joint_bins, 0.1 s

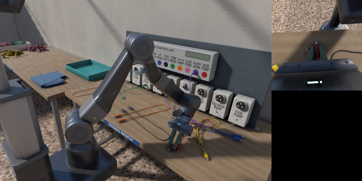R joints 27 45 87 -17 80 158, 362 -299 16, -58 -3 -81, -4 100 0, 18. Torso joints 395. Base. Camera -240 -637 615, 65 63 -43, 70 -71 1

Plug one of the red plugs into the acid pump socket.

128 128 128 128 128 128 0 128 128 128 128
